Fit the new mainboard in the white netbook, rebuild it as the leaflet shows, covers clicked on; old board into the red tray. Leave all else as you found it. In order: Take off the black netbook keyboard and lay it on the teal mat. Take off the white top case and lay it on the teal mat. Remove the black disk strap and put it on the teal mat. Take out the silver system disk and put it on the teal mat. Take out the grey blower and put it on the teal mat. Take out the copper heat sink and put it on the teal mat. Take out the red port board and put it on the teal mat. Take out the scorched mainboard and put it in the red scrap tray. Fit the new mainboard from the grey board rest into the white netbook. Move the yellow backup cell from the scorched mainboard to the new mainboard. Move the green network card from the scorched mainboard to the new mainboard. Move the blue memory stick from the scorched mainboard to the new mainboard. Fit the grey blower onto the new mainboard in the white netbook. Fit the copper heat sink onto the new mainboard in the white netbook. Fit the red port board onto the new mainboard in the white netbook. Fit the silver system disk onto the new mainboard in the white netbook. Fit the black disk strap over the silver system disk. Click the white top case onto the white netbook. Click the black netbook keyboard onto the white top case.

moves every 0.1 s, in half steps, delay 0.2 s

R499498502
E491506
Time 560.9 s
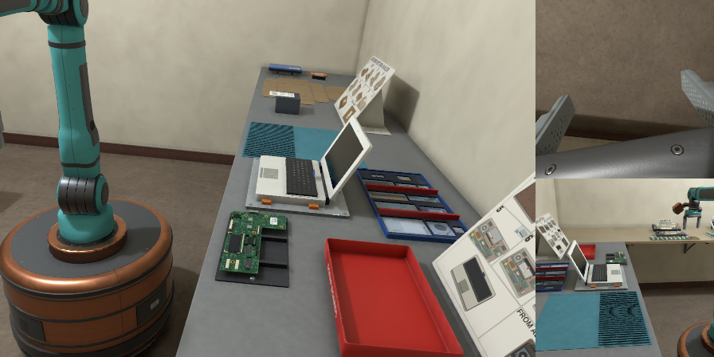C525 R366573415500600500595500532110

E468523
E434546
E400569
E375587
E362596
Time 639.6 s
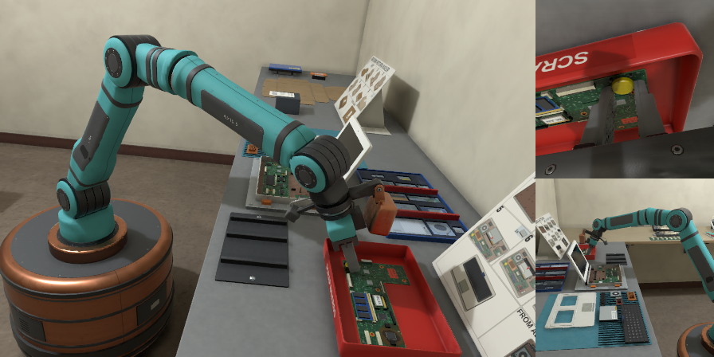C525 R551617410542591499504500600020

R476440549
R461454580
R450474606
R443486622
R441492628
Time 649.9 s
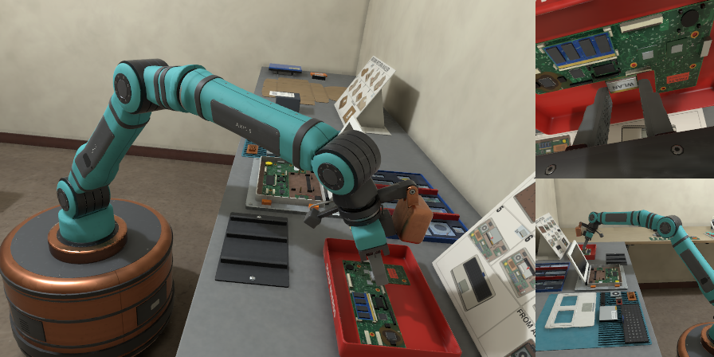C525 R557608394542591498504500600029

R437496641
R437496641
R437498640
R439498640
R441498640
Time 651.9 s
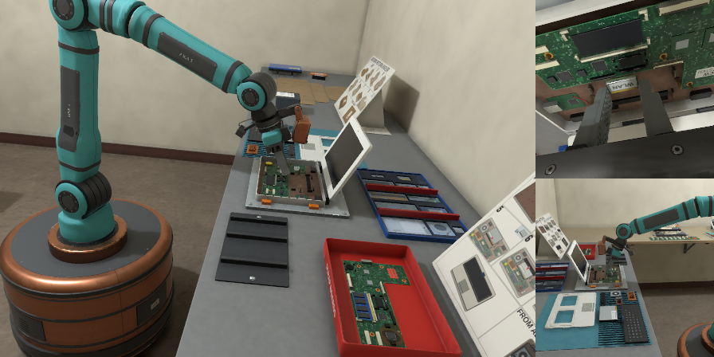C525 R520609501542591498504500600029

hold
hold
hold
R498506500
R498516500
R498520502
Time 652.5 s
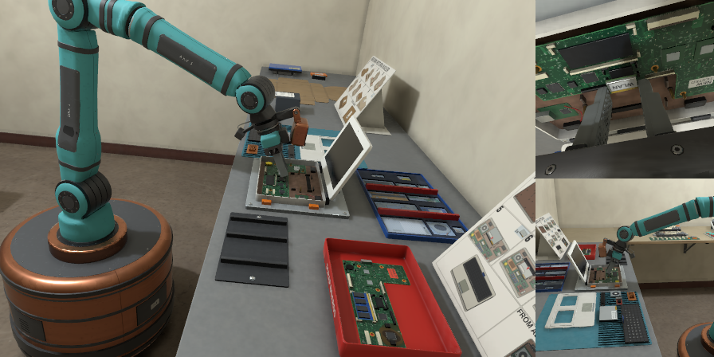C525 R520612503542591498504500600029

R498518502
R498510502
hold
hold
hold
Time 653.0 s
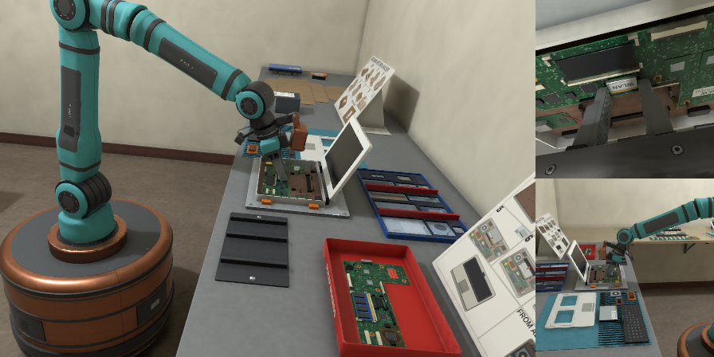C525 R520615503542591498504500600029

hold
hold
R498500500
hold
hold
R498500500500500500510
R498500500500500500507
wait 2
R498486502
R498468502
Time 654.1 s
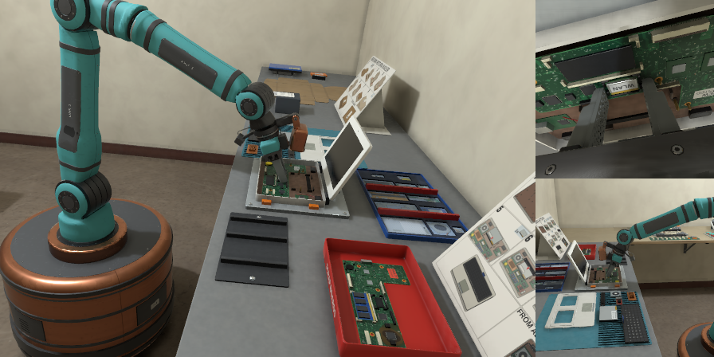C525 R520616503542591498504500600036

R502454488
R509450462
R517458427
R526474397
R531484377
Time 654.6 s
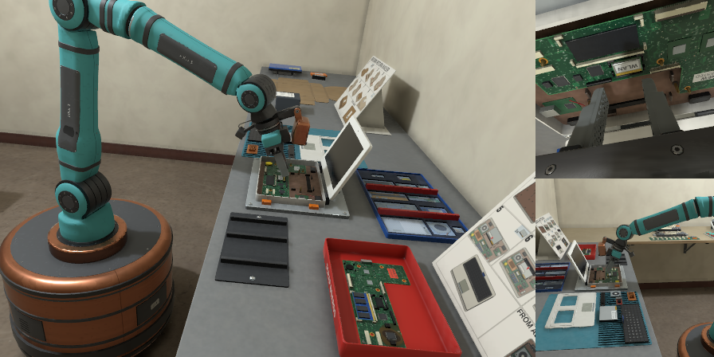C525 R521609500542591498504500600036

R533492365
R535496361
R535496359
R535498359
R535496359
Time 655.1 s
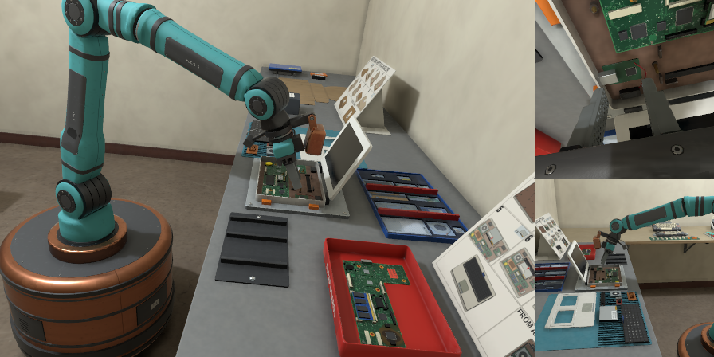C525 R527607475542591499504499600036

R535498361
R535496359
R535498359
R535496359
R535498361
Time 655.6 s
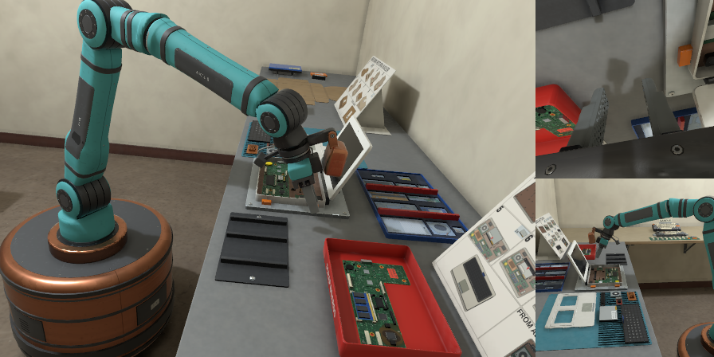C525 R535607446542591499504499600036

R535496359
R535496361
R535496359
R535498361
R535498363
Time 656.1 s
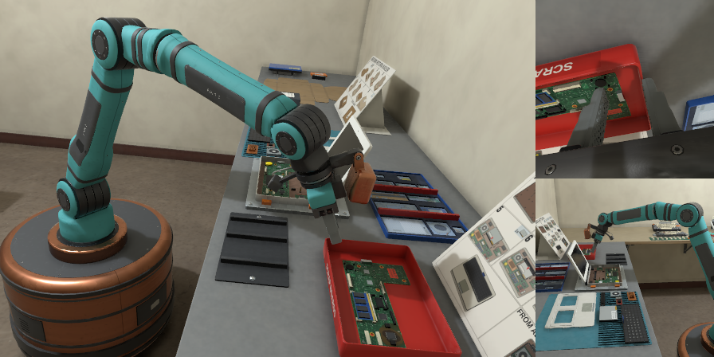C525 R543607417542591499504499600036

R533500371
R530500383
R522506405
R515512429
R510512458
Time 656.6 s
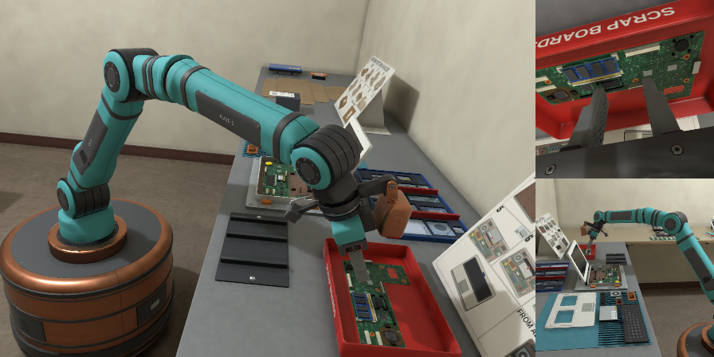C525 R550608391542591499504500600036

R505508478
hold
hold
hold
hold
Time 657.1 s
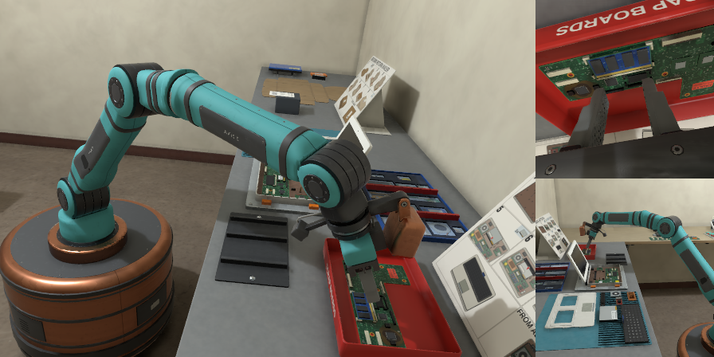C525 R552610383542591499504500600036

hold
hold
R498494502
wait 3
R496498502500500500539
R496502502
R496504502
R496508502
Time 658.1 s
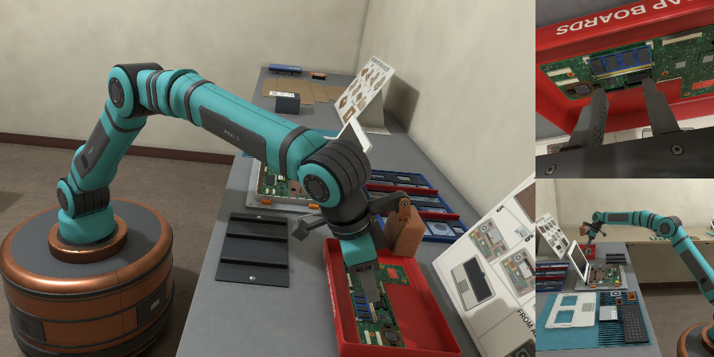C525 R552610383542591498504500600044

R496514502
R496520502
R498526500
R498528500
R498524500
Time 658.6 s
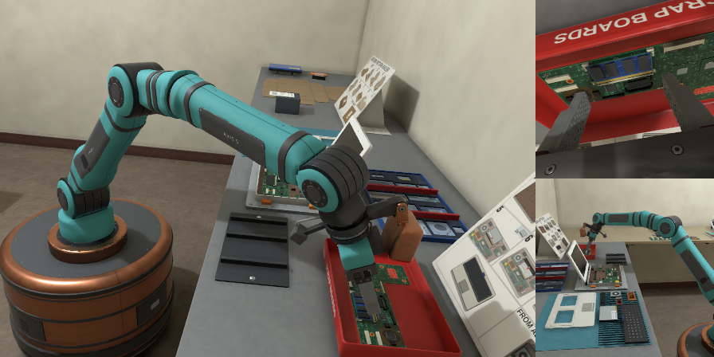C525 R551612383542591499504500600075

R498518502
R498508502
hold
hold
hold
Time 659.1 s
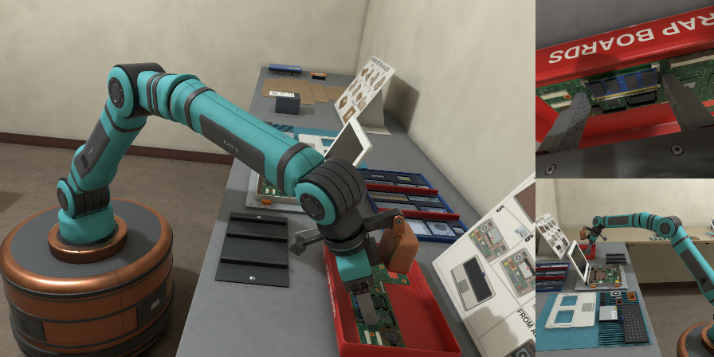C525 R551618383542591499504500600075

R498498500500500498488
hold
hold
R498496502
R498494502
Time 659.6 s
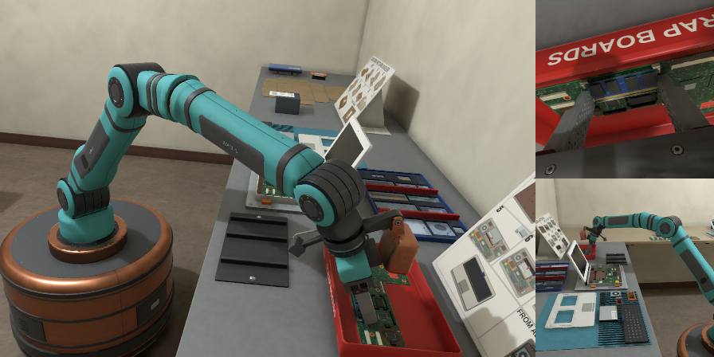C525 R552618383543590499504500600067

R498478502
R496458504
R491440520
R482436545
R469448581
R458466612
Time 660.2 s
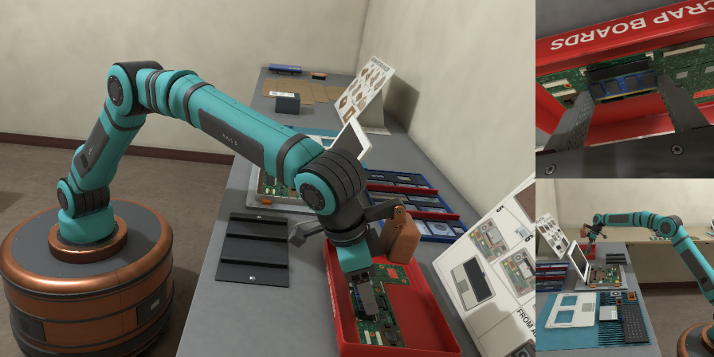C525 R551612384543590499504500600067

R453482632
R450492642
R448496642
R448496644
R448496644
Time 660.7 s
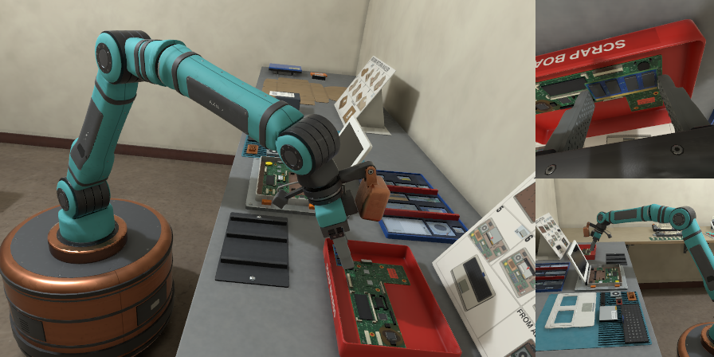C525 R543607407543590498504500600067

R448496644
R448496644
R448496644
R448496642
R448498644
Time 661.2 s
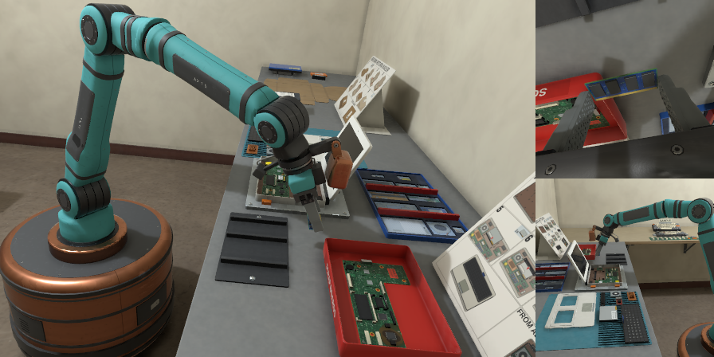C525 R533607436543590498504500600067

R448498642
R448496644
R448496644
R448496642
R448498640
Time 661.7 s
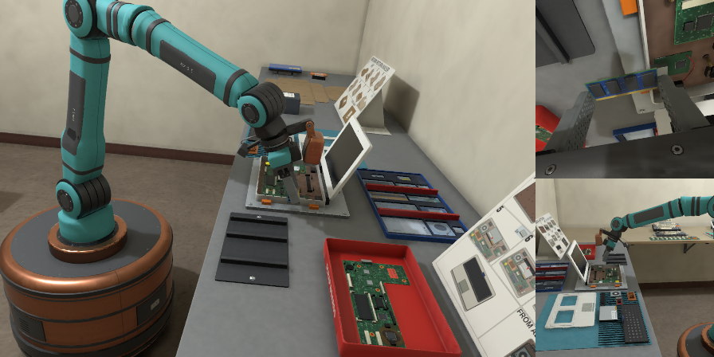C525 R523607465543590498504500600067

R450500636
R455504622
R462510604
R473520573
R482524545
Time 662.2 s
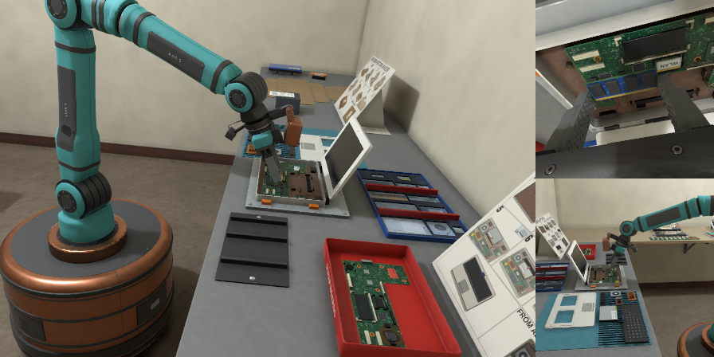C525 R514608492543590498504500600067

R491520522
R494510510
hold
hold
hold
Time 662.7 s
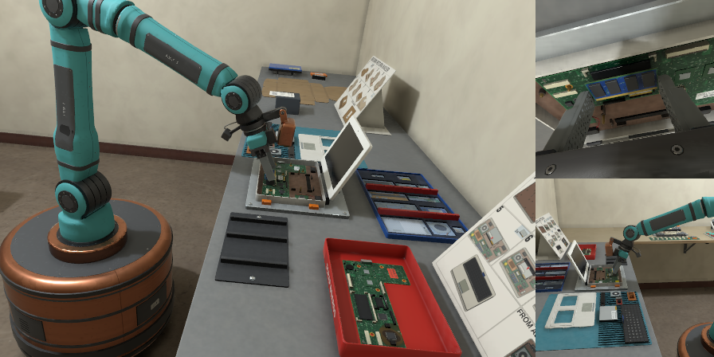C525 R511612500543590499504500600067

R498506500
R500514500
R500520500
R500518500
hold
hold
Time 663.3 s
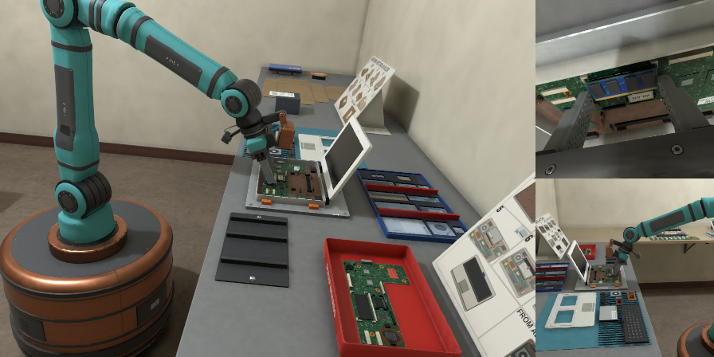C525 R511614500543590499504500600067

hold
hold
R498498500500502500510
R498498500500502500508
hold
hold
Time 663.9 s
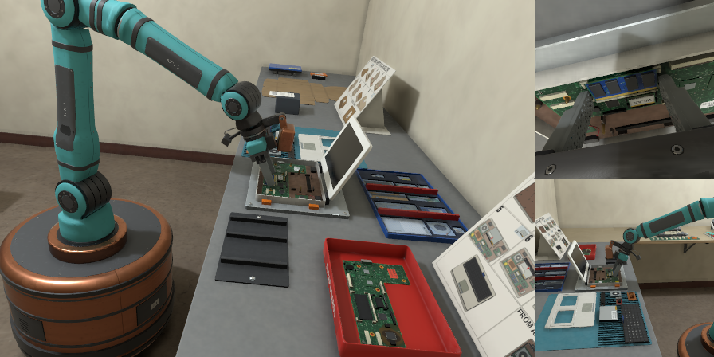C525 R511615500543590498504500600077

R498488502
R498470502
R498458510500506502500
R497456524504520504500
R498466538506534508500
R500478550509542509500
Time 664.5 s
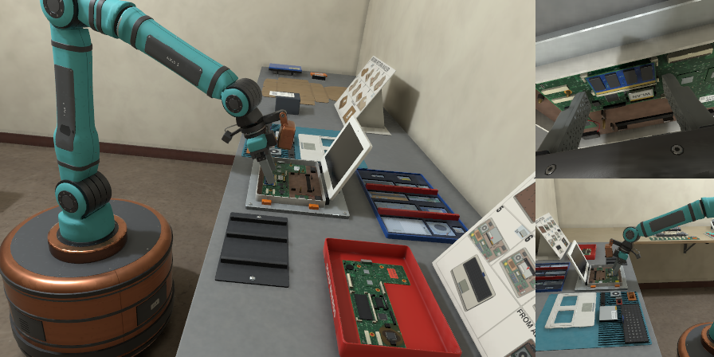C525 R511612500542591498505500600075

R501486556509546509500
R502492561510546510500
R500494562511546510500
R500496561511546509500
R500496563512546508500
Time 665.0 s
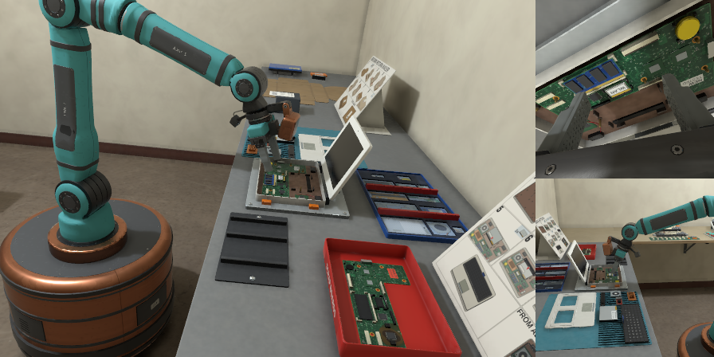C525 R512608509536593493532495595075

R500498563512546510500
R501498562510546510500
R501498562511546509500
R501498563510546510500
R501498564511546509500
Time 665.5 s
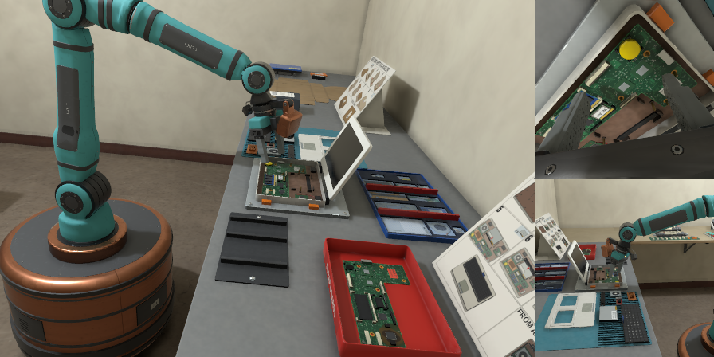C525 R512608522526596490561492579075

R501498565511546511500
R499498565512546510500
R499498564512546511500
R499498564511546509500
R501498564510546510500
